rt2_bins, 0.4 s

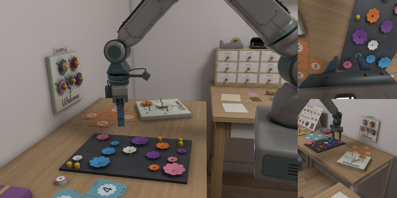R 585 128 878, 1 0 -100, -50 86 -1, 59. Base. Camera 199 814 1175, 37 -89 -28, -93 -38 -2

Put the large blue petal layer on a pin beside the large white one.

0 117 201 122 127 128 147 119 128 128 128
